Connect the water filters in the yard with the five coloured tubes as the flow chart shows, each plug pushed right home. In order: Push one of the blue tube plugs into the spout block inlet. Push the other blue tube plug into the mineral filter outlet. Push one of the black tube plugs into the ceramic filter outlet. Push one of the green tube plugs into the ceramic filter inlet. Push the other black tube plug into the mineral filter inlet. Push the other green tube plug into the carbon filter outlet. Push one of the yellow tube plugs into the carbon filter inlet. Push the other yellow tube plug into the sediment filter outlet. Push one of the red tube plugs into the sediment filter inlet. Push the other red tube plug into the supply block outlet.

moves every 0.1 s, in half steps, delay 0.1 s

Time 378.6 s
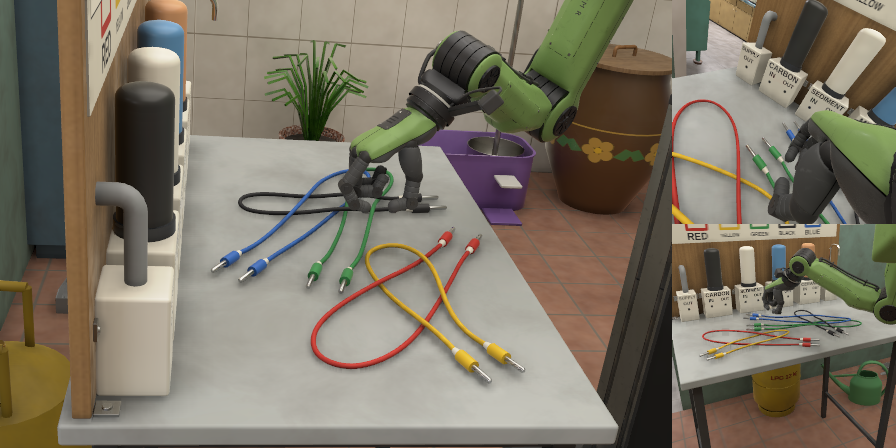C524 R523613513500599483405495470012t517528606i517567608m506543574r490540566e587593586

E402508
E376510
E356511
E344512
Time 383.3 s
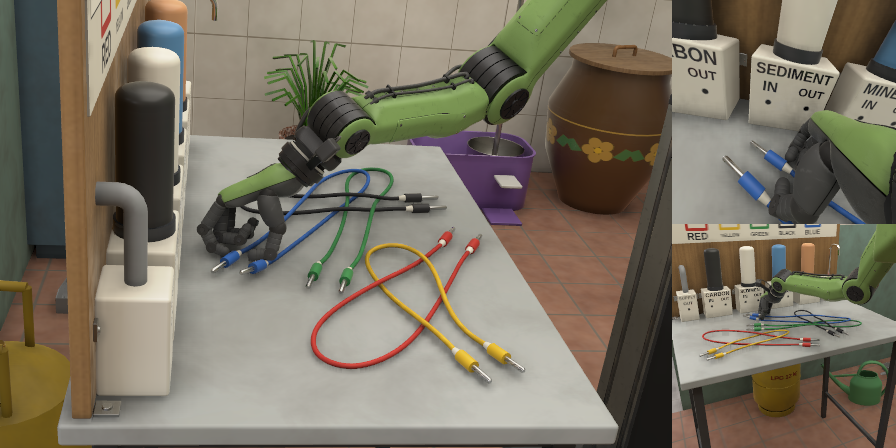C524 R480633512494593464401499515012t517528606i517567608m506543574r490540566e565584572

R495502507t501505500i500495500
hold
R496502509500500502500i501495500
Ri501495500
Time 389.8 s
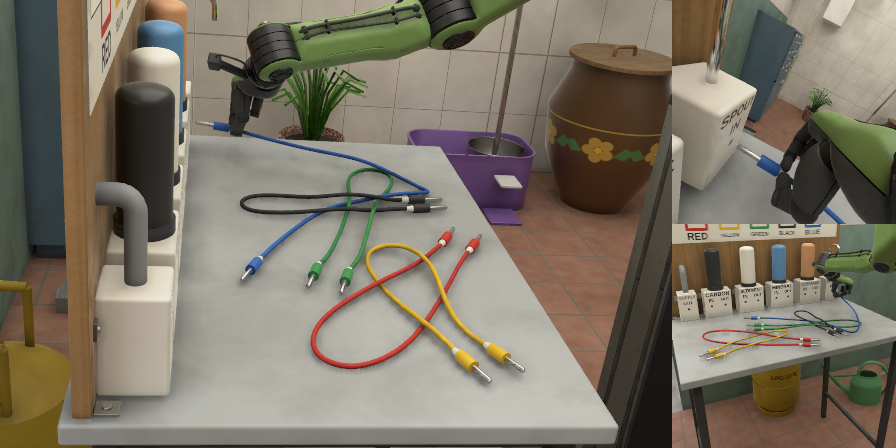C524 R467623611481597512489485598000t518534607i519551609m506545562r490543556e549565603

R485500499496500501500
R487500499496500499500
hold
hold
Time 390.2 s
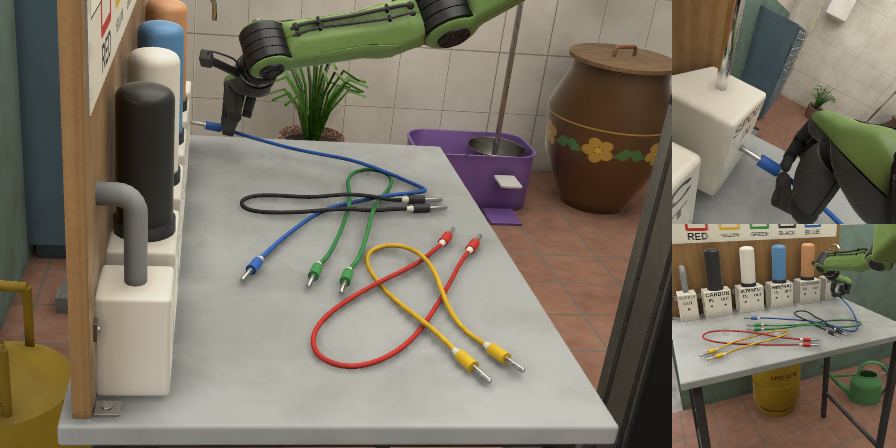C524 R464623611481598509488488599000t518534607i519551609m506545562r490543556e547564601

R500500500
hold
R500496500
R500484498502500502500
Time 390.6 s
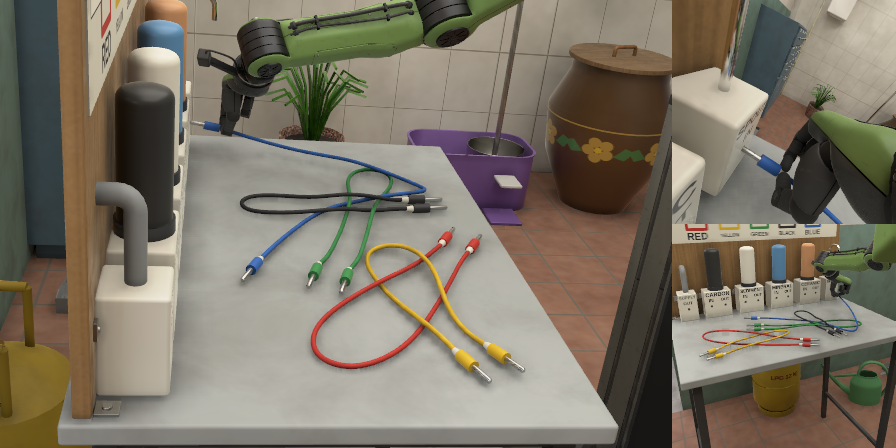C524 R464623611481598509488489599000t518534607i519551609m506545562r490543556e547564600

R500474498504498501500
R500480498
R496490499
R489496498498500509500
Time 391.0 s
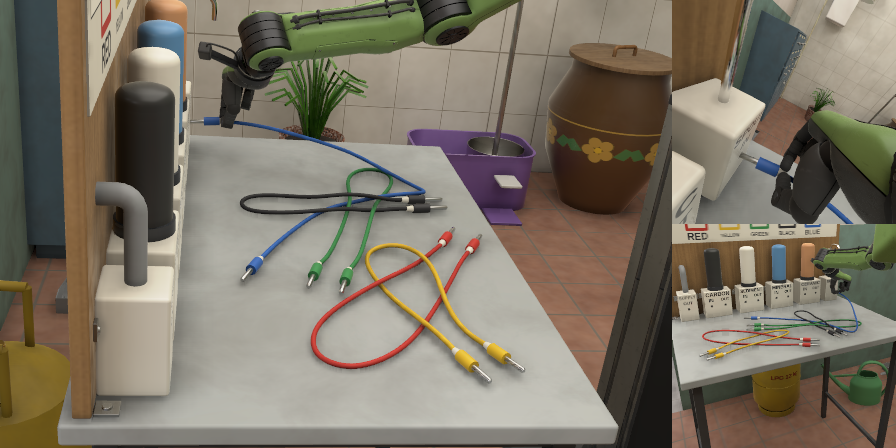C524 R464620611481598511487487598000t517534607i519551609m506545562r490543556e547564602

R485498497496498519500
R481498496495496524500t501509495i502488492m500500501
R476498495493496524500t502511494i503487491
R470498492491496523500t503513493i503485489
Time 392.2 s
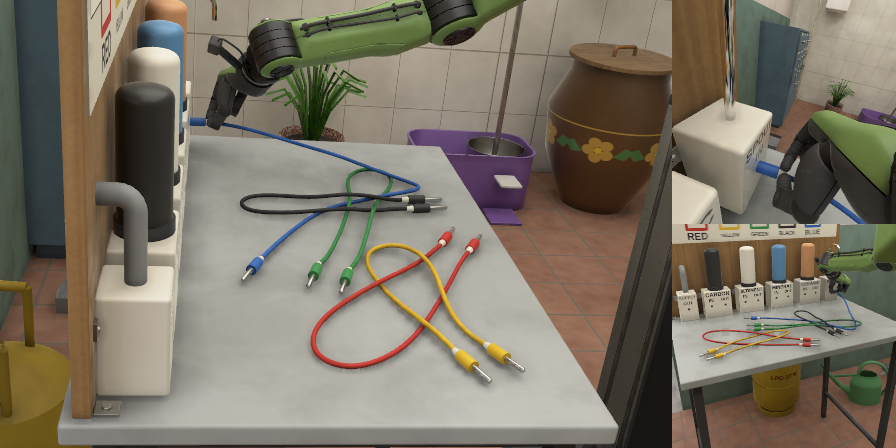C524 R458621610459591503488492599000t516534607i519552609m506545563r490543556e549565606

R506498499502500500500
R506496499502498500500
hold
R504498501
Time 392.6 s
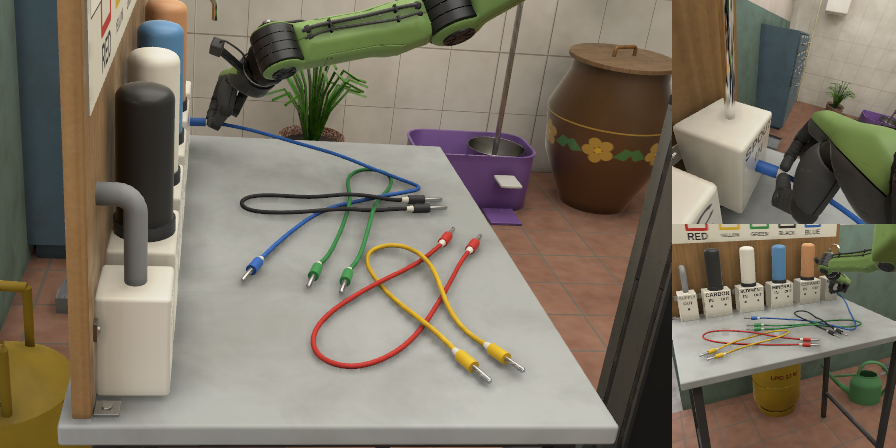C524 R458621610458591504487490599000t517534607i519552609m506545563r490543556e550565607

hold
Rt502518490
R502498500t501513492i502489491m500500502r500499502
Rt501502496i500504497m500499504r500497506
Rt500495499i498514498m500497509r500498506
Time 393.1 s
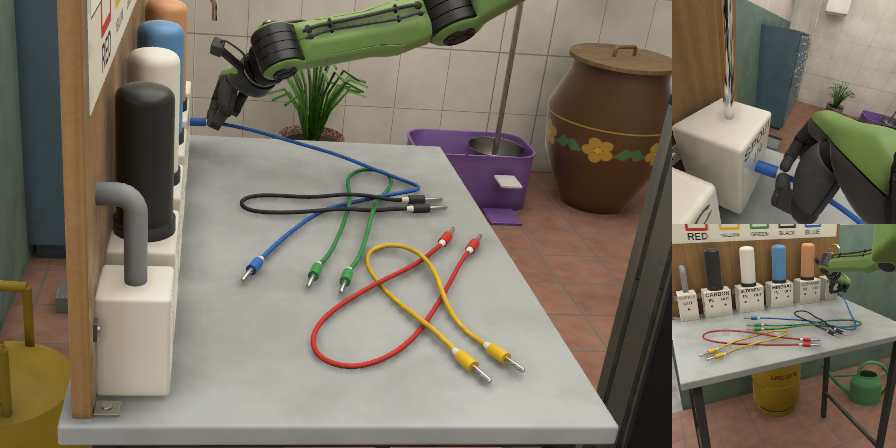C524 R458621610458591504487490599000t518534608i519551609m506545563r490543556e550565607

R500498500t500494498i498515499m500498508r500499506
R500500500t499493501i498512501m500499505r500499506
R501496496i499504501m500501504
R513474487504500501500t500499501
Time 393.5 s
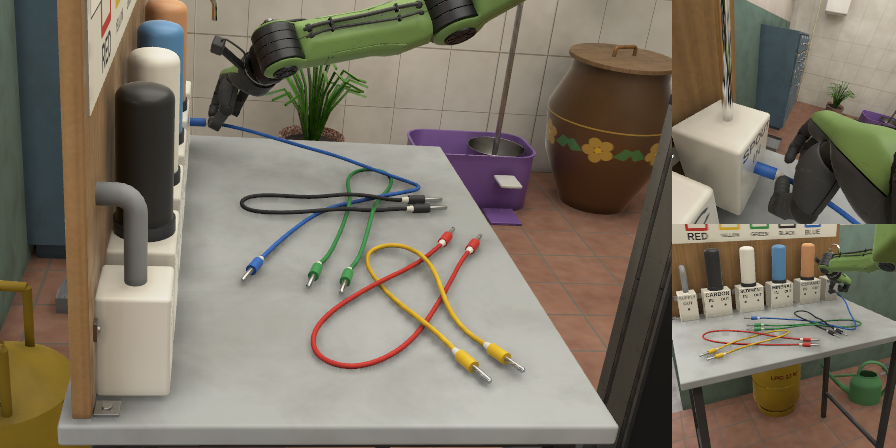C524 R458620610458591503487490599011t518528606i518566607m506543572r490541564e550565607

R529452473509500502500m500501502
R546460451506494501500
R562484431502488498500
R568504421499482494500
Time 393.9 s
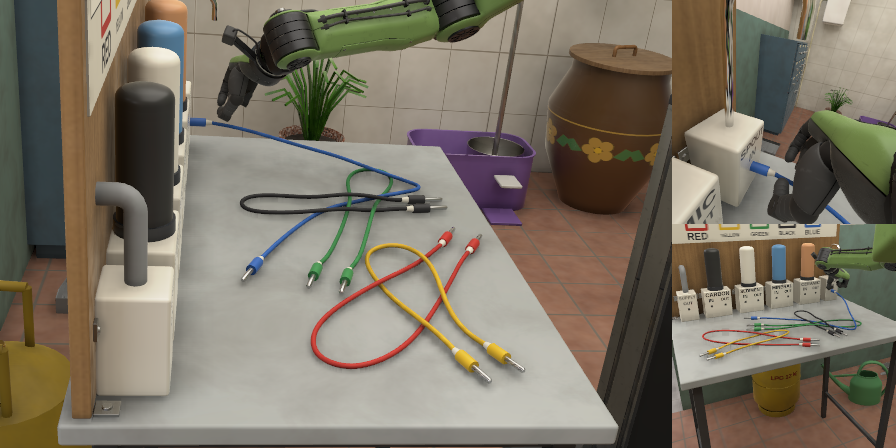C524 R464613604457590506486486598013t517527607i517567608m506543574r490540566e552564612

R568512419494478493500
R566514418492474492500
R559514415492470492500
R543510417492468492500
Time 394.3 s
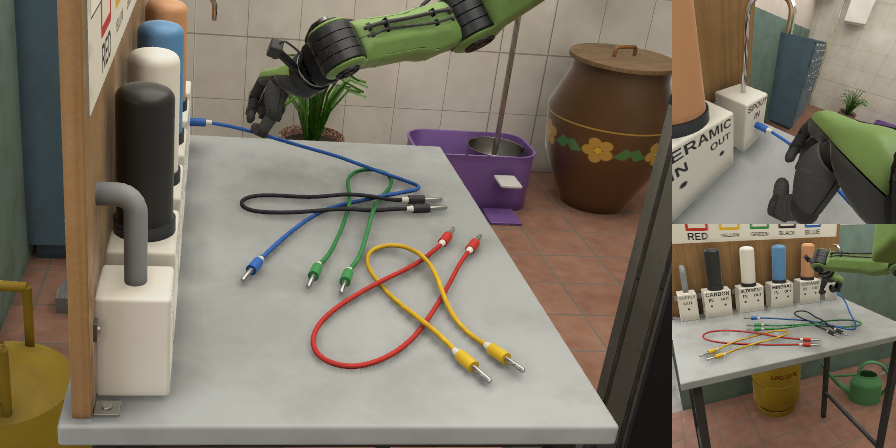C524 R478614587461592497470490595013t517527607i517567608m506544575r490540566e559569614

R525508421492466492500
R511506422494464493500
R501504422495462495500
R497502423495462497500
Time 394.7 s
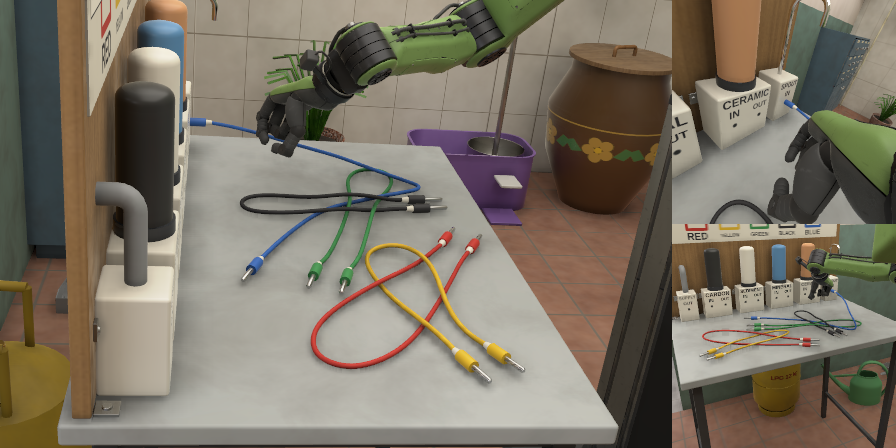C524 R485616569469594483447497584013t517527607i517567608m506544575r490540566e563574612

R497500423496464499500
R500502418494464499500
R505504413494464499500
R510504408496462499500
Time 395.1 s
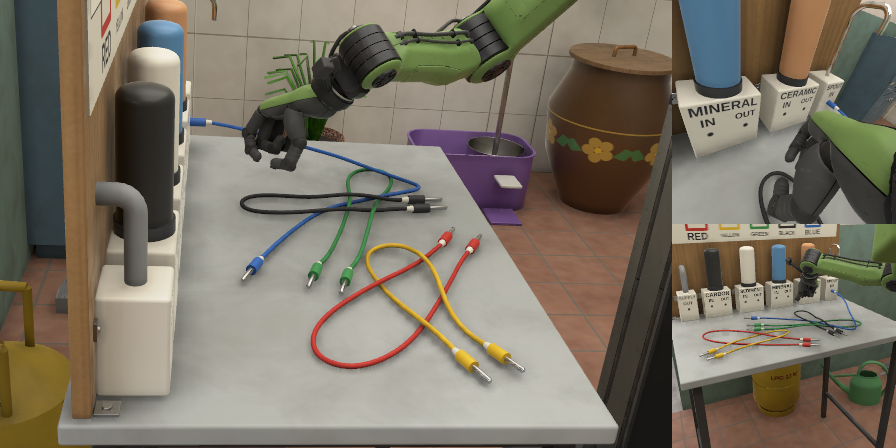C524 R484616552477593473425501567013t517527607i517567608m506544575r490540566e564578604

R514504405496462499500
R516504406498464498500
R516506406500464500500
R512510409502464502500
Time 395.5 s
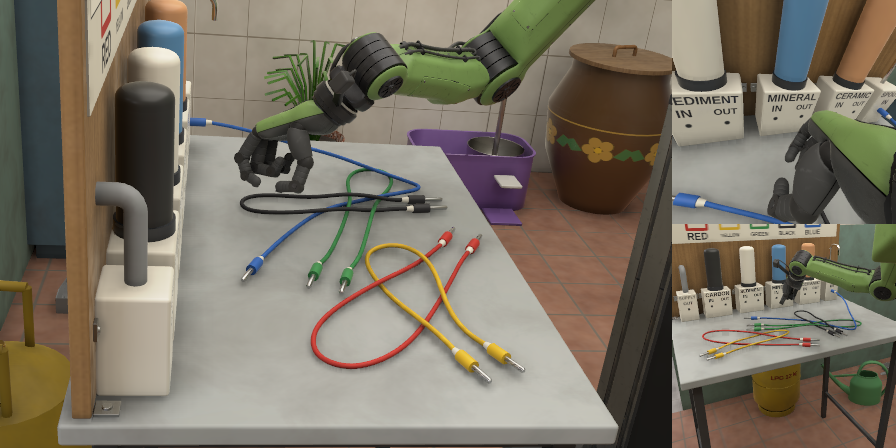C524 R487617532486593465410503543013t517527607i517567608m506544575r490540566e566583592

R510516416502464502500
R507530433500472502500
R506542456500480502500
R503530479500488502500
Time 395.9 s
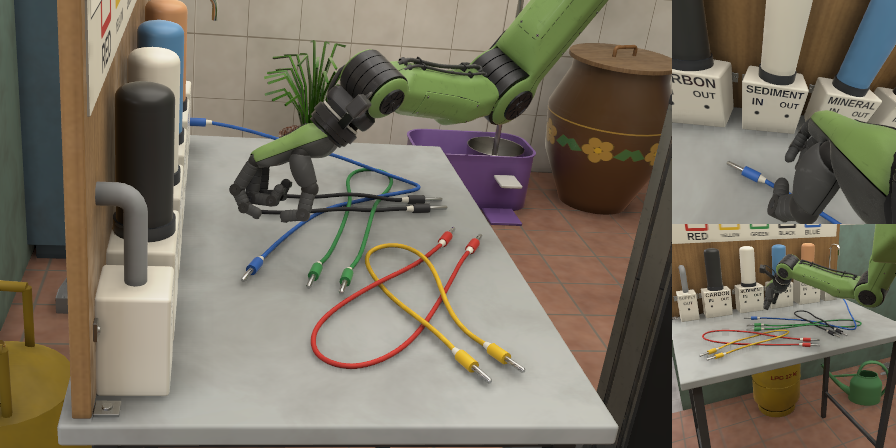C524 R489621514495593464402502519013t517527607i517567608m506544575r490540566e569586579

R503510493
hold
hold
R493510495t500503500i500496500
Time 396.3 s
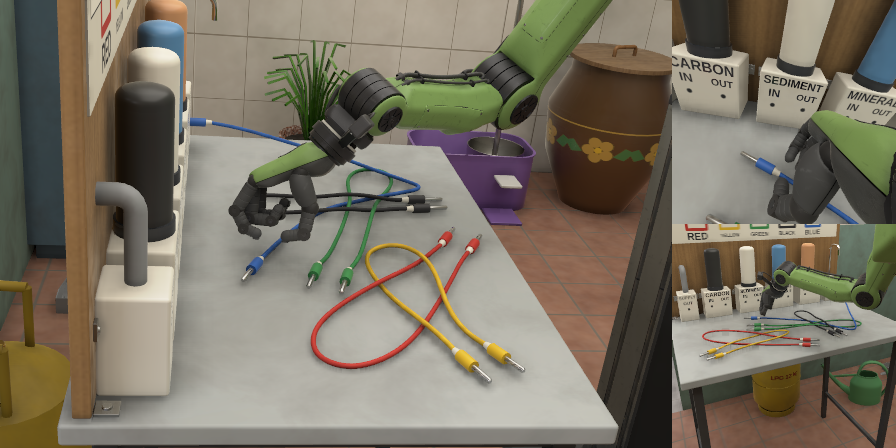C524 R490625511496593464401501514013t517527607i517567608m506544575r490540566e570587577

R484520493t500504499i501496499m500500499r500501499
R486526493498500500500t500503500i500497500m499500500
R490528494t500503498i501496498m500500499
R495524497500498500500t500500501i500499500m500500501
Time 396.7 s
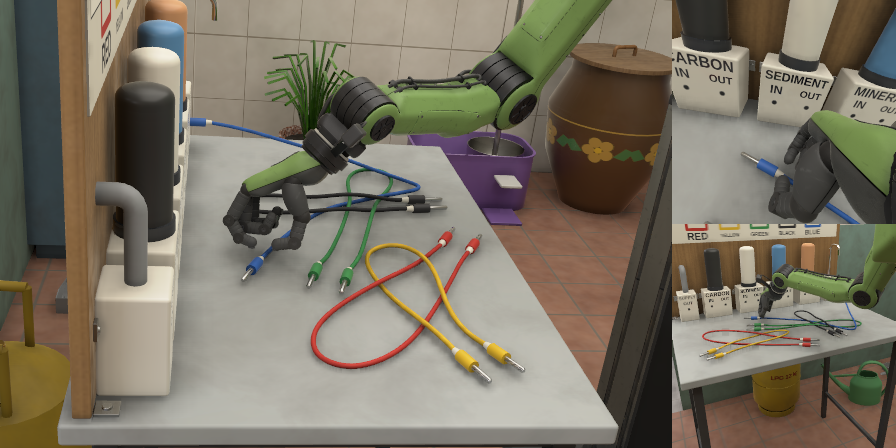C524 R488629510496593464401501514008t518531606i518563608m506543574r490540566e569586575

R500518500t500501499i500497499m500500499
R500510502500500500500t500499501i500502501m500500501r500500501
R500504500
R500500500
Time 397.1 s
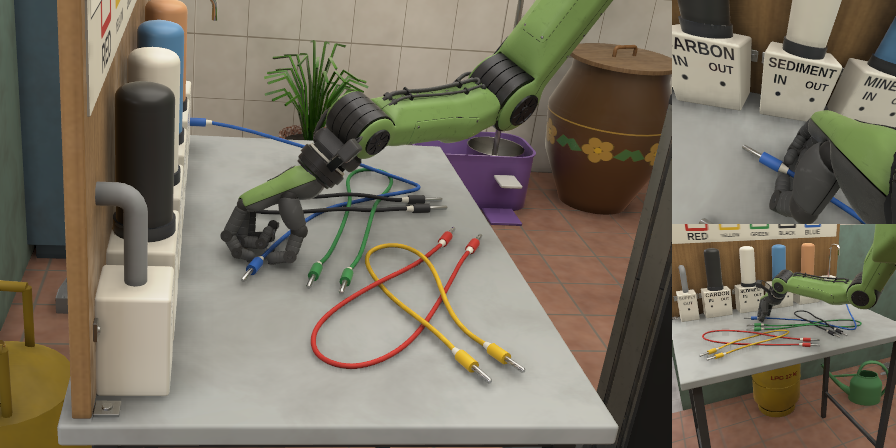C524 R487633510497593463401502513006t518532606i518561607m506543574r490541566e569586574

hold
Rt500504500i500496500
Rt500505500i500495500
Ri500495500
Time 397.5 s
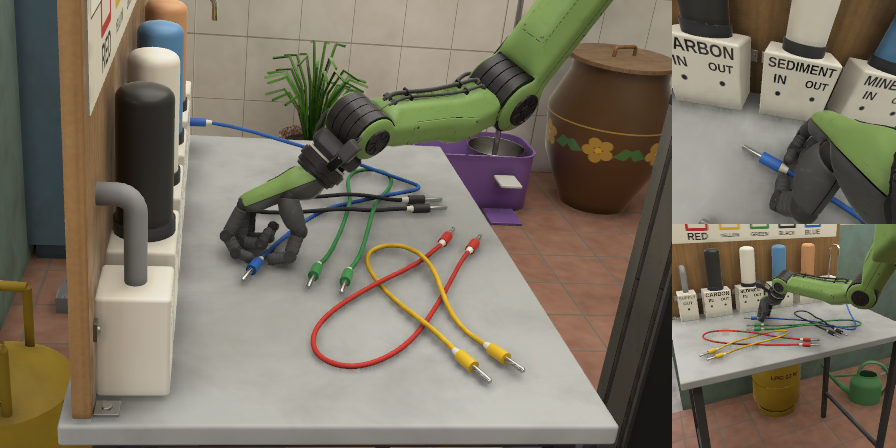C524 R487633510497593463401502513005t518533606i518562608m506543575r490541566e569586574

Ri501495500
Ri501495500
Rt500501500i501495500
Rt500500498i500497498m500500499
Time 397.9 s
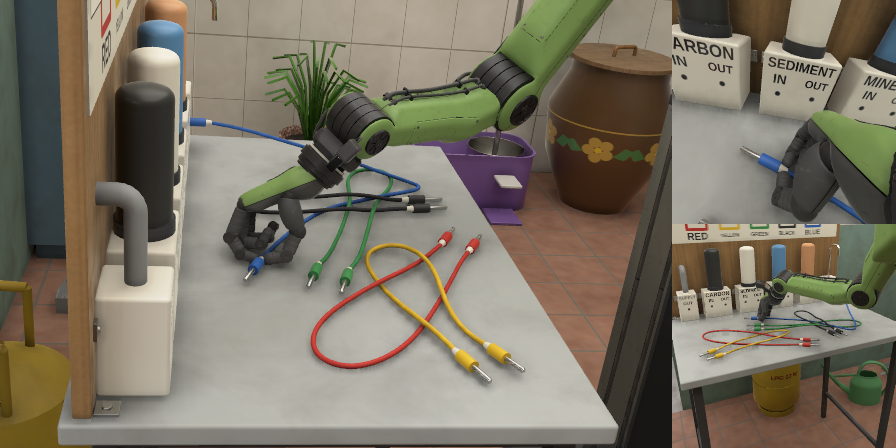C524 R487633510497593463401502513000t517536607i519556609m506543575r490541566e569586574

Rt501508495i501491494m500500497r500500497
Rt502515491i503485490
Rt502517491i503484490m500500497r500500497
R500498500m500500497r500500497
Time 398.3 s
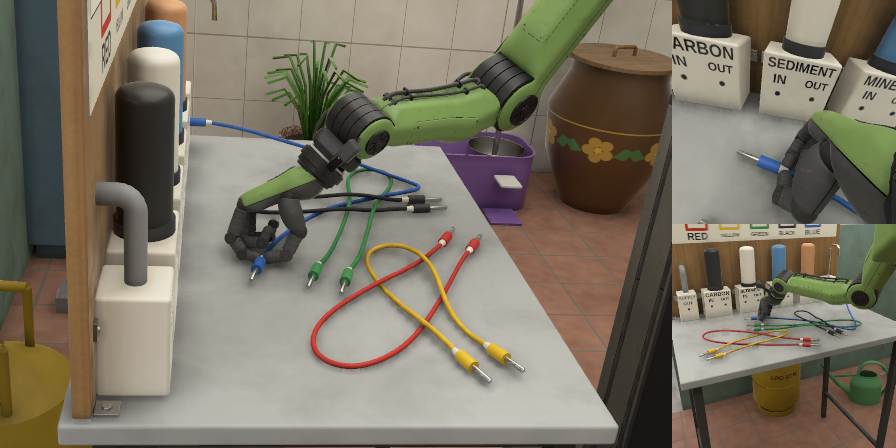C524 R487633510497593463401502513000t518537605i519554607m506543572r490541564e569586574

R500488500497502503500m500500497r500500497
R500474500493502506500i503485490m500500497
R500460500486504509500m500500497r500500497
R502456500478504513500
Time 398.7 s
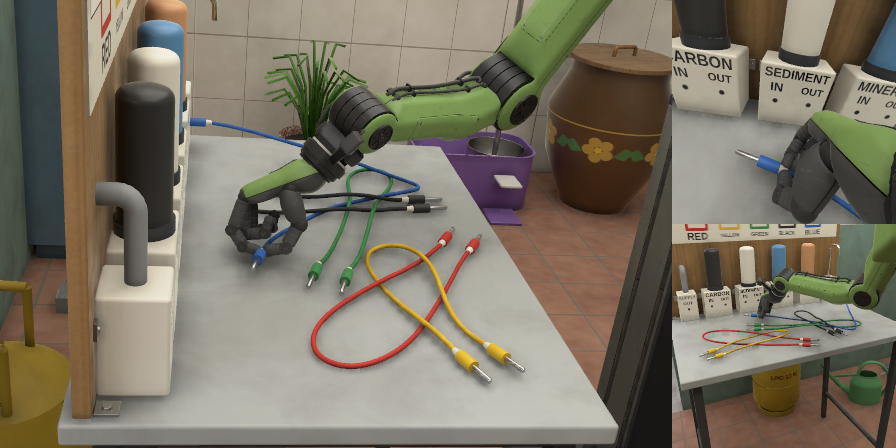C524 R487629510494591460401499514000t518537606i519554607m506544568r490541561e569587576

R502472500484502510500m500500497r500501497
hold
Rm500500497r500501498
hold
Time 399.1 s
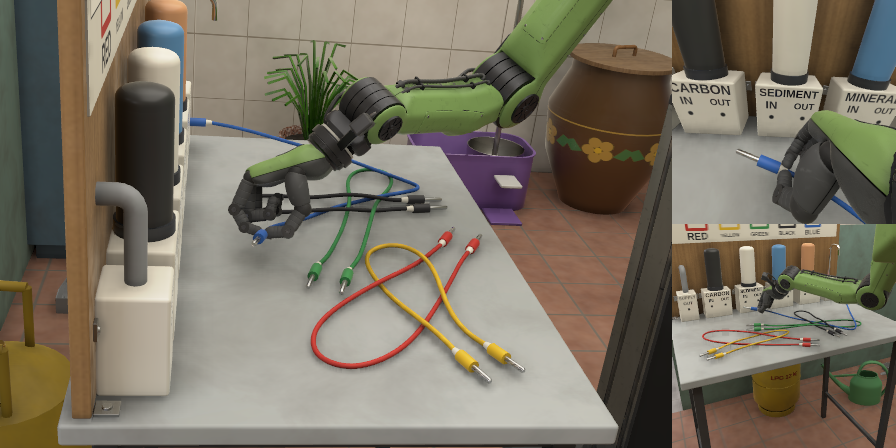C524 R487624510488587452401495516000t517537606i519554607m507544565r490542557e571587581

hold
Rm500501499r500501499
R500492510499506496500
R498482527500520490500
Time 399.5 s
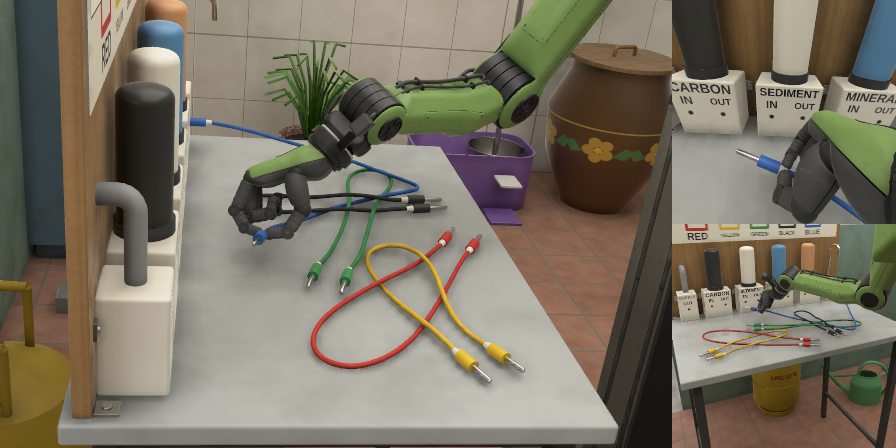C524 R487624510488587452401496517000t517537606i519554607m507544563r490542556e571587581

R495476540499528486500
R494476544498532484500
R496480544501532485500
R497482544501532485500
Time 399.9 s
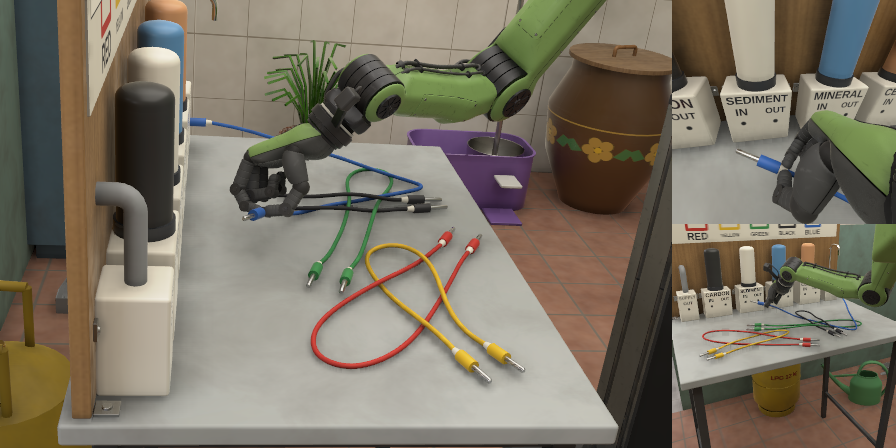C524 R486619518487588454407506537000t517537606i519554607m507545563r490543556e568586584

R497486544501532487500
R497490544501532487500
R498496546501534487500
R497498544502534489500
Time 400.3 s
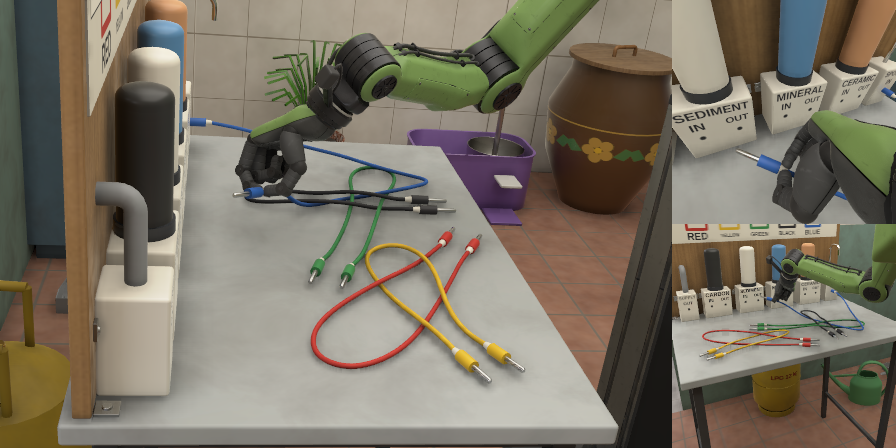C524 R485617528485589457420514558000t517537606i519553607m507545563r490543556e565584586

R497500544502534489500
R497500542502534489500
R499500539502534491500
R500498539504532491500
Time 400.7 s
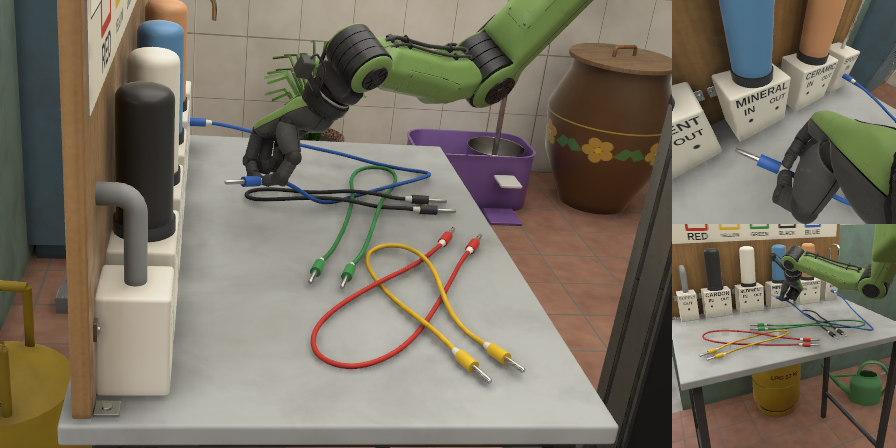C524 R485617537481591462439519577000t517537606i519553607m507545563r490543556e562582587

R500496537504534491500
R500496537504534491500
R500498535505534493500
R499498533503534493500
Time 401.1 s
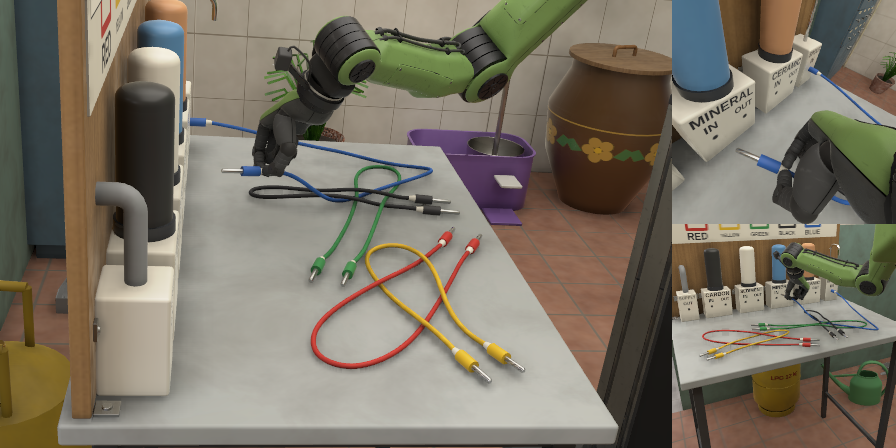C524 R485616545479593470462520590000t517537606i519553607m507545563r490543556e560580586

R493504532503534493500
R482516531503532493500
R472524523501524496500
R465528510497512497500
